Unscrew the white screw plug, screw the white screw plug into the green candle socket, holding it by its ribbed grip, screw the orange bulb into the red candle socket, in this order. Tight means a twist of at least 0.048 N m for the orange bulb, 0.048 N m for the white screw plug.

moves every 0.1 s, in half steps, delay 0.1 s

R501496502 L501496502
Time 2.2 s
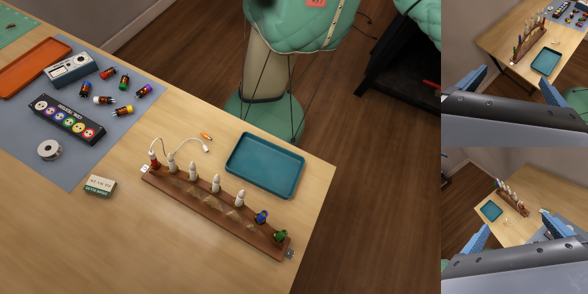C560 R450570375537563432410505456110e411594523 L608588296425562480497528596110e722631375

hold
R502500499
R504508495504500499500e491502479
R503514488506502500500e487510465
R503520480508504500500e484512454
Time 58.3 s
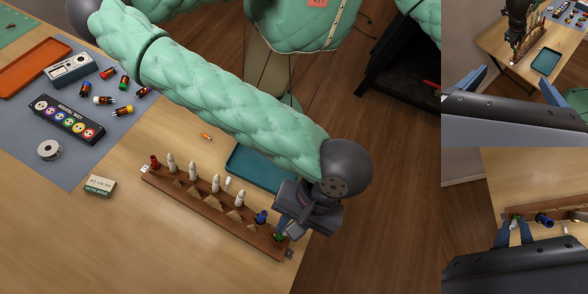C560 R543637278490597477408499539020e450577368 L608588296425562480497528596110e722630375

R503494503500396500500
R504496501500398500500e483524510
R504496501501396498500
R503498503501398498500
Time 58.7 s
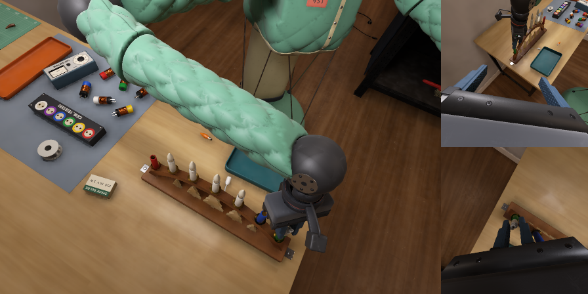C560 R544637277508597476406499467020e444581373 L608588296425563480497528596110e722630375

R503498505500400500500e499524496
R501496502498402499500
R503496503500402500500
R501496504500400500500e523520475 L503498503
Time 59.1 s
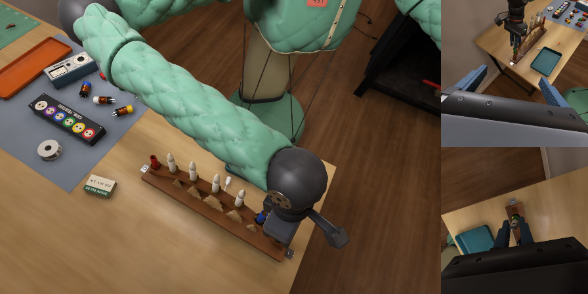C560 R544637278522597487451500413020e441585374 L608588296425562480497528596110e722630375

R503496505500400500500
R501496504500410500500
R503498505500426500500e533510470
R501496502500456500500
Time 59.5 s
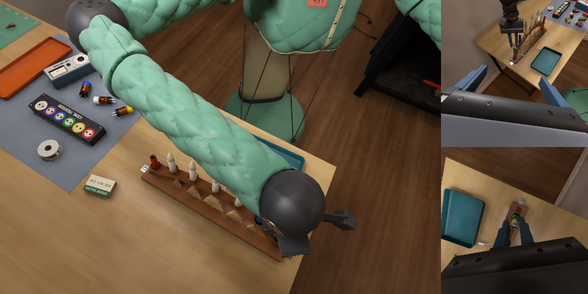C560 R544637278525597504516500401020e445588371 L608588295425563480497528596110e722630375

R501494502500482500500
L501496504
hold
R501496502500502500490
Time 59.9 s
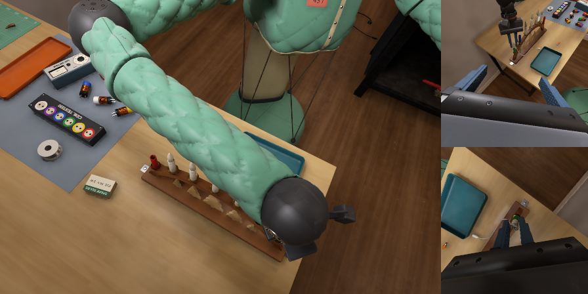C560 R544637278525597508530500405020e446588369 L608588296425563480497528596110e722630375

hold
hold
hold
R501496502500502500500
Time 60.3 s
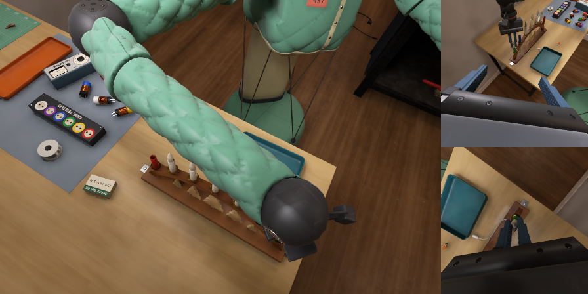C560 R544637278525597508529500404013e446588369 L608588296425563480497528596110e722630375

R501498502500524500500 L501496502
R501498502499552502496
R502498501499578502500
R500498500500592500500e491490510
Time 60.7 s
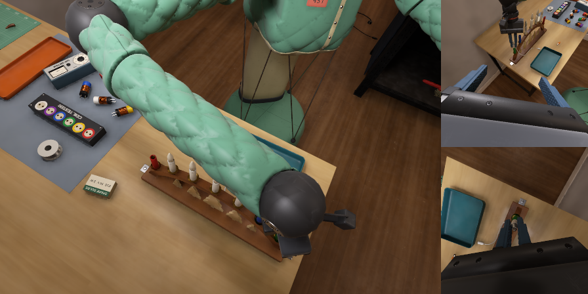C560 R544637278526597501504500400013e445587371 L608588296425563480497528596110e722630375

R500498500500598500500
R499498502500600500500
R499498502500600500500
R499496502502596501500e513482491
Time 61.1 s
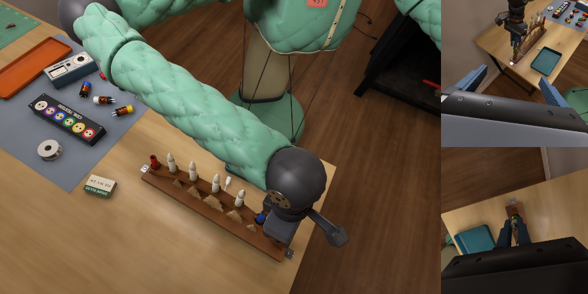C560 R544637278520596483439499421013e441585374 L608588296425562480497528596110e722630375

R499496502502600501500
R499498502500600500500
R499496502500602500500e535484472
R499498502501604498500
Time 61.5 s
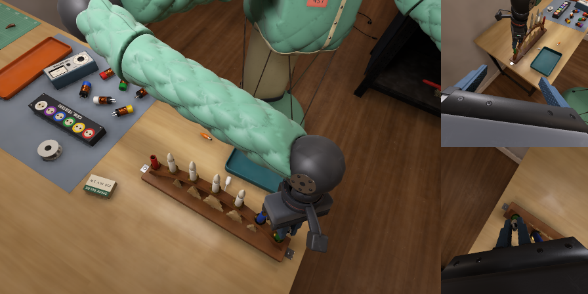C560 R544637277504597474402499481013e443581373 L608588295425562480497528596110e722630375

R499498504501606498500e545482467
R499496504500596500500
R501496504500578500500
R501496504500548500500
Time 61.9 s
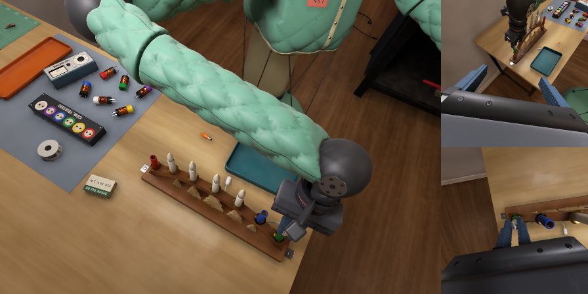C560 R543637277487597478413499550013e450576368 L608588295425562480497528596110e722630375

hold
R501496504500504500500
hold
hold
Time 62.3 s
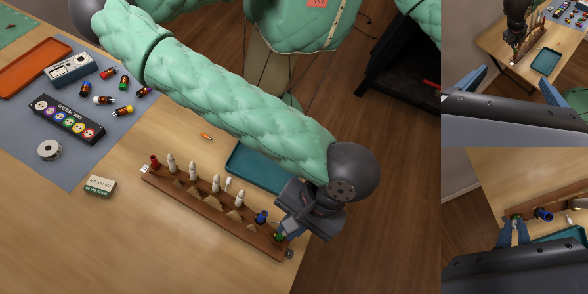C560 R543637277484597480422500562013e452576367 L608588296425563480497528596110e722630375

hold
hold
hold
R501496504500498500510
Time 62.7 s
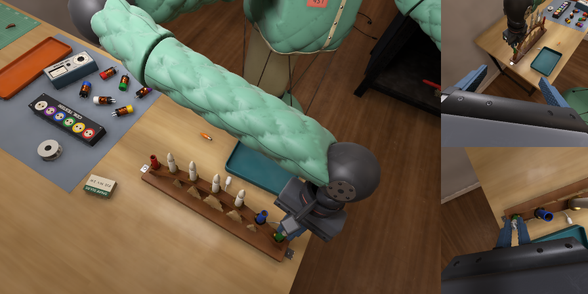C560 R543637277484597480422500562013e452576367 L608588296425563480497528596110e722630375

R501496504500498500506
hold
R501496502500500500500
hold
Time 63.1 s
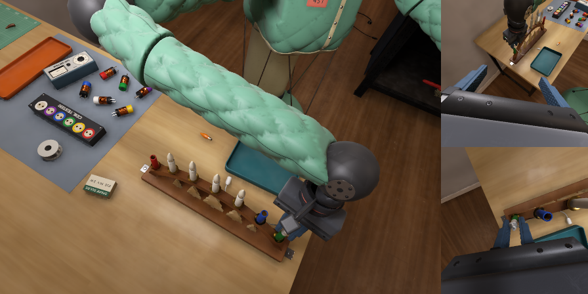C560 R543637278484597480421500562019e452576367 L608588296425563480497528596110e722630375

R502498501500480500500
R504498501500454500500e493506504
R501496502500426500500
R501494502500406500500
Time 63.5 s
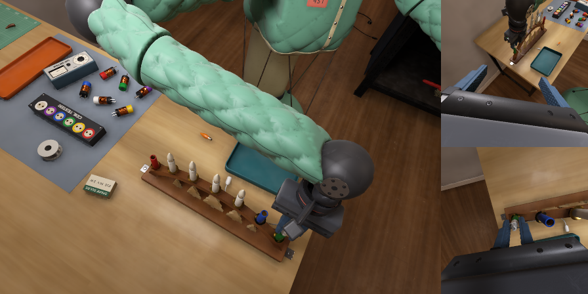C560 R543638277489597477410500544019e450576368 L608588295425562480497528596110e722630375

R503496503500396500500
R503498503500396500500e480524511
R503496503500398500500
R504496501501398498500
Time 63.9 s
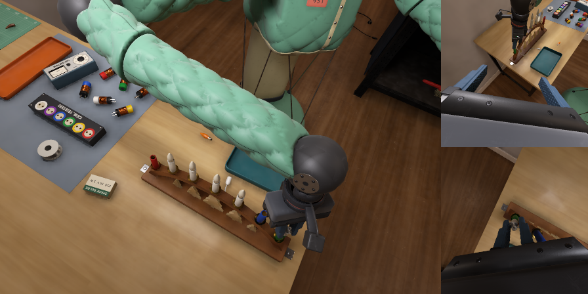C560 R543637277507597476404499471019e444580373 L608588296425563480497528596110e722630375

R505498504501402498500e502524494
R503496503500404500500
R503496505498402499500
R501496504500400500500
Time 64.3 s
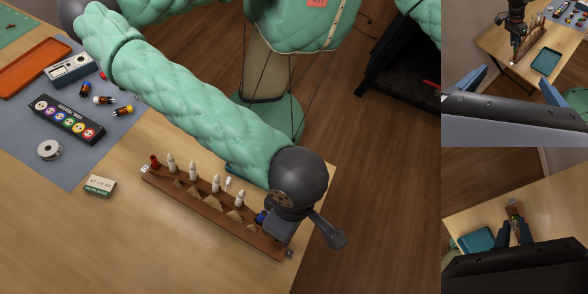C560 R544637278521597486447500415019e442584374 L608588296425563480497528596110e722630375

R501496504500400500500e526516474
R503496503500408500500
R501496502500420500500
R501496504500444500500
